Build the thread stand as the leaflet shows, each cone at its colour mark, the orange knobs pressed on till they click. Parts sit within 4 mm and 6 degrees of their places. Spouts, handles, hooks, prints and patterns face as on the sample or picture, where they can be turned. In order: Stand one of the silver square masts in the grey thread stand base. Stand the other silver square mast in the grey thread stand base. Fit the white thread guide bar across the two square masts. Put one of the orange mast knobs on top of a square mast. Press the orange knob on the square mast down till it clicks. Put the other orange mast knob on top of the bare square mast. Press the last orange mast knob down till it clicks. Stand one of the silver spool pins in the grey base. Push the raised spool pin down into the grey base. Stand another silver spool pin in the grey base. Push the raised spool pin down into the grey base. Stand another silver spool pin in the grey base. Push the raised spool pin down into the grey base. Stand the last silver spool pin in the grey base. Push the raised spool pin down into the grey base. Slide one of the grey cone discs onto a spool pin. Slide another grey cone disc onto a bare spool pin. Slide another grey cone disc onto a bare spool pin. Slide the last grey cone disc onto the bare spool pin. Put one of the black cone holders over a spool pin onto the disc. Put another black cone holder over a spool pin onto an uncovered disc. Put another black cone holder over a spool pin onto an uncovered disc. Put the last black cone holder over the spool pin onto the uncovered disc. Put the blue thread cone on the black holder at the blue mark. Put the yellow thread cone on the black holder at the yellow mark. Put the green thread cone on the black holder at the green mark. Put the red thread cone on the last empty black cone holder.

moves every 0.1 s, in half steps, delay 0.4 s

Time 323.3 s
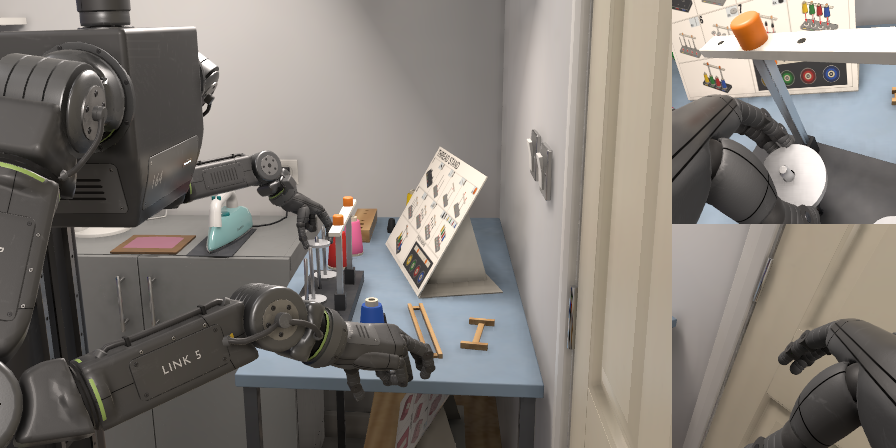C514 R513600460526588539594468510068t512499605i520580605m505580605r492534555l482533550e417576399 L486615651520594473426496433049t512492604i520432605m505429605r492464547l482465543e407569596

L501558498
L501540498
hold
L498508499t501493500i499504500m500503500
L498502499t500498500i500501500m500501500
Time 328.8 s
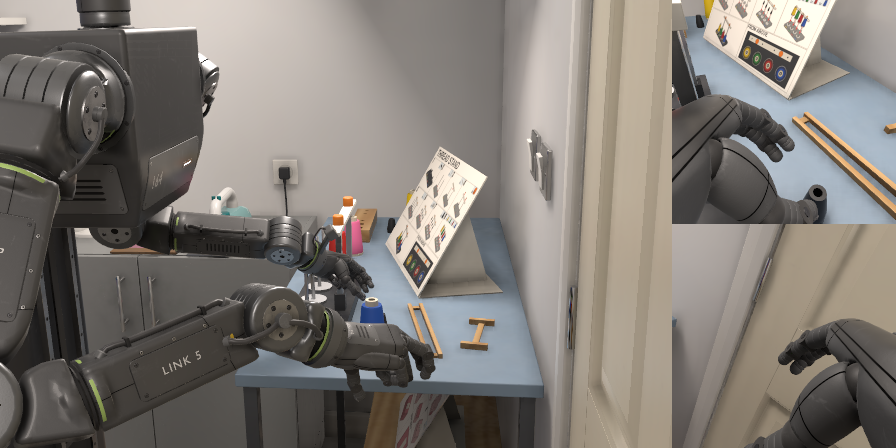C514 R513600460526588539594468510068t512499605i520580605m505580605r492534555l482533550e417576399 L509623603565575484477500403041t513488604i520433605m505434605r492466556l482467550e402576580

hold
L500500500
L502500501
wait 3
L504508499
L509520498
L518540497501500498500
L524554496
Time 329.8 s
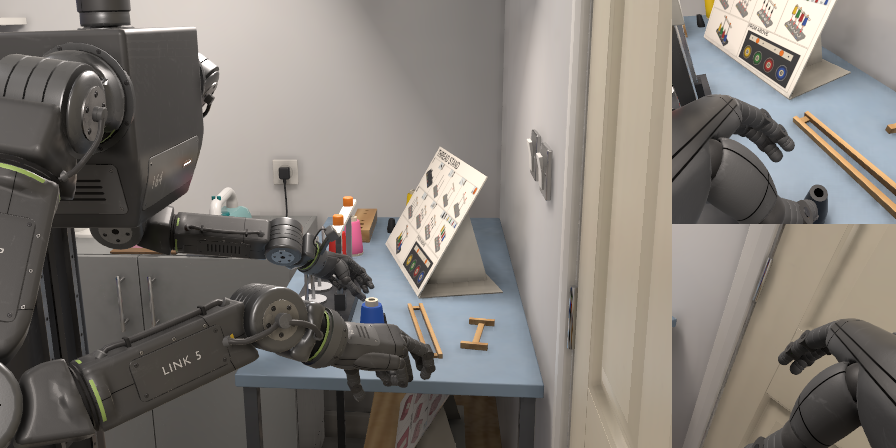C514 R513600460526588539594468510068t512499605i520580605m505580605r492534555l482533550e417576399 L510624603565575484477500403041t513488604i520433605m505434605r492466556l482467550e402577580

L528558495
L526556495t500497500i500503500m500502500
L522546494t500495500i500505500m500504500
L516536496m500504500e525514490
L509522496t500496500i500505500m500504500
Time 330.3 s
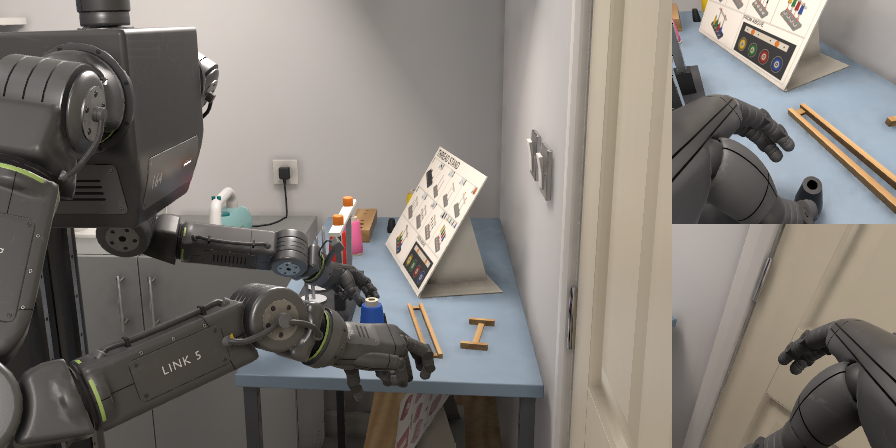C514 R513600460526588539594468510068t512499605i520580605m505580605r492534555l482533550e417576399 L514633603565574484477500403041t513488604i520433605m505434605r492466556l482467550e407581576

Lt500496500i500505500m500504500
Lm500504500
Lt500497500i500505500m500504500
Lt500497500i500504500m500504500
Lt500496500i500505500m500504500
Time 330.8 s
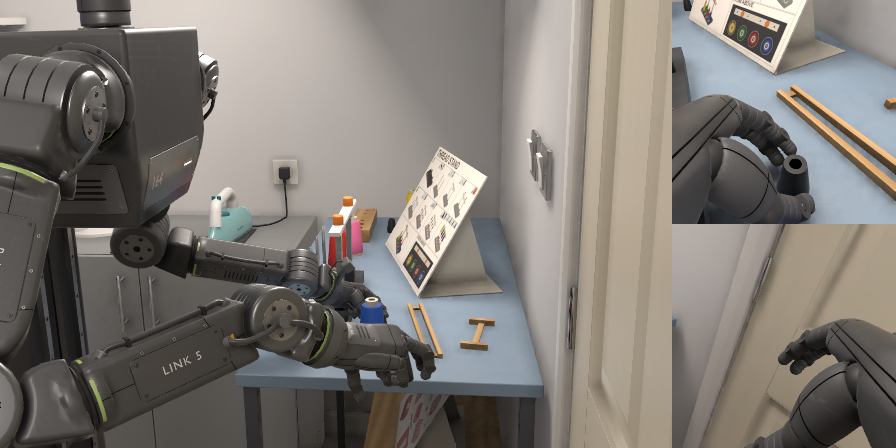C514 R513600460526588539594468510068t512499605i520580605m505580605r492534555l482533550e417576399 L517638602565574484477500403029t513482604i520440605m505439605r492466556l482467550e412584574

Li500505500m500504500
Lt500496500i500505500m500504500
Lt499501500i500505500m500499500
Lt500496499i500501499m500501499r500500499l500500499
Lt500490498i499502499m500503499r500500498l501500498
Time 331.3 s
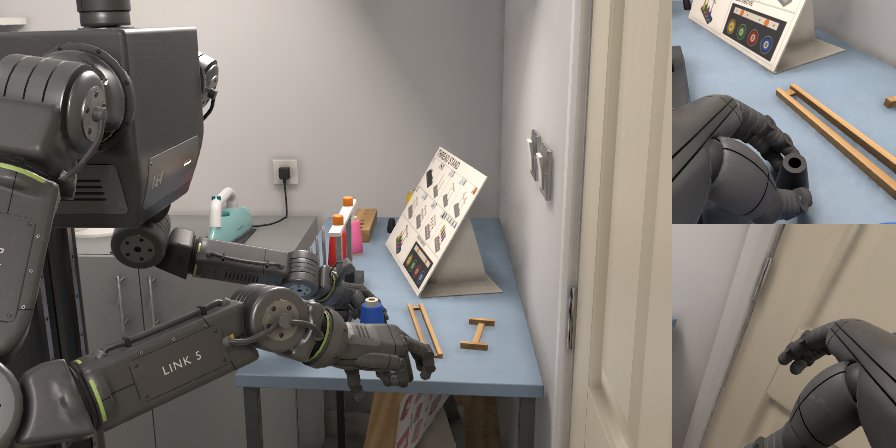C514 R513600460526588539594468510068t512499605i520580605m505580605r492534555l482533550e417576399 L517639602565574484477500403020t513478604i520447605m505445605r492466556l482467550e412584574

Lt501489498m500504499r500500497
L498500501i499504499m500504499l501500498
Li499505499m500505499r500500498l501500498
Lm500505498r500500498
Lr500500498l500500498
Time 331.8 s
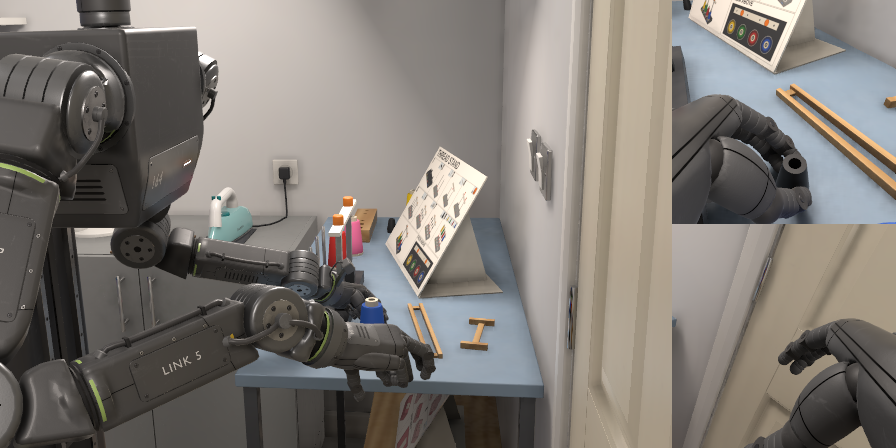C514 R513600460526588539594468510068t512499605i520580605m505580605r492534555l482533550e417576399 L517639602565574484477500403018t513477604i520447605m505445605r492466554l482467549e412584574

hold
Lr500500498l500500498
hold
L500494500i500505498r500500498l500499498
L500484500
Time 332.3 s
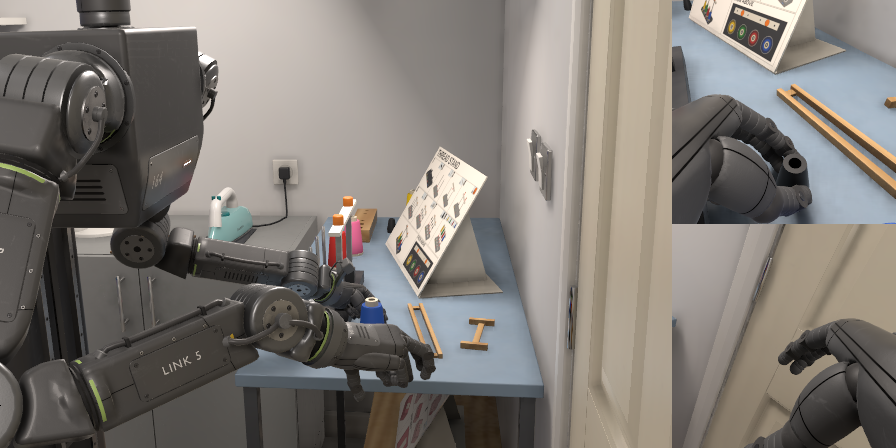C514 R513600460526588539594468510068t512499605i520580605m505580605r492534555l482533550e417576399 L517639602565574484477500403017t513477605i519448606m506446605r492467551l482467546e412584574

L505462497
L511438491t500491497i499504499m499504499r500499499l500499499
L524412480e502490530
L540392469499500502500
L549382464
L555376465t500491498r499499499l500499499
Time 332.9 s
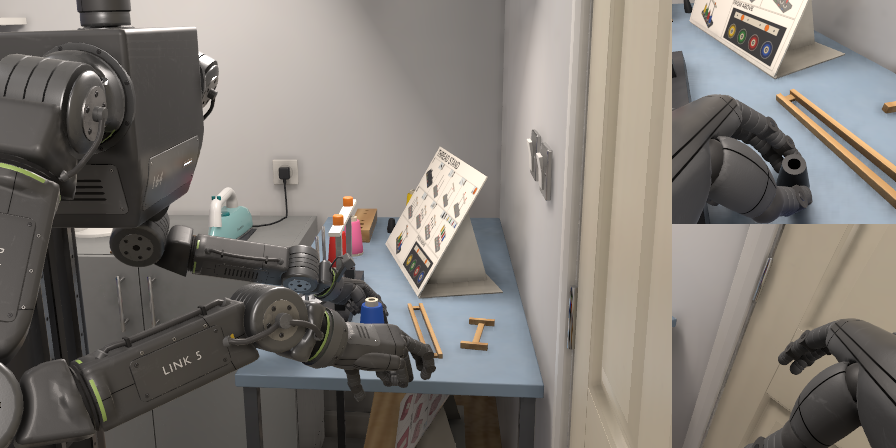C514 R513600460526588539594468510068t512499605i520580605m505580605r492534555l482533550e417576399 L517634602565574484477500403017t513477605i520449605m505446605r492466549l482466544e411583575

L547378482502498501500
L527380507e541494540
L498388539501496502500e516478554
L469400568e487460563
L446414589499496502500e461450560
